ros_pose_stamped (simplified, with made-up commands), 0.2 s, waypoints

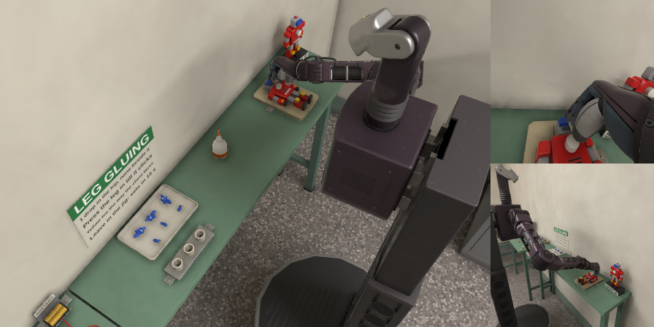R 472 -432 65, 48 16 -86, 75 -58 31, 0, tips 18 37 68, 15 38 104, 5 37 62, -8 33 56, -19 33 50. Base. Camera -13 645 1228, 27 -51 -81, -88 -47 0
pose: {position: {x: 0.4724, y: -0.4324, z: 0.0653}, orientation: {x: 0.851, y: 0.454, z: 0.259, w: 0.043}}
gripper: {position: 0.0000}
thumb: {thumb_x: 0.0179, thumb_y: 0.0367, thumb_z: 0.0676}
index: {index_x: 0.0148, index_y: 0.0379, index_z: 0.1038}
middle: {middle_x: 0.0050, middle_y: 0.0369, middle_z: 0.0624}
ring: {ring_x: -0.0085, ring_y: 0.0335, ring_z: 0.0559}
little: {little_x: -0.0189, little_y: 0.0326, little_z: 0.0500}
base: {forward: 0.0000, left: 0.0000, turn_left: 0.000}

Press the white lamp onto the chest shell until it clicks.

pose: {position: {x: 0.4595, y: -0.4302, z: 0.0708}, orientation: {x: 0.851, y: 0.454, z: 0.259, w: 0.043}}
thumb: {thumb_x: 0.0181, thumb_y: 0.0374, thumb_z: 0.0680}
index: {index_x: 0.0148, index_y: 0.0395, index_z: 0.1040}
ring: {ring_x: -0.0085, ring_y: 0.0332, ring_z: 0.0561}
little: {little_x: -0.0188, little_y: 0.0326, little_z: 0.0499}
base: {forward: 0.0000, left: 0.0001, turn_left: 0.000}
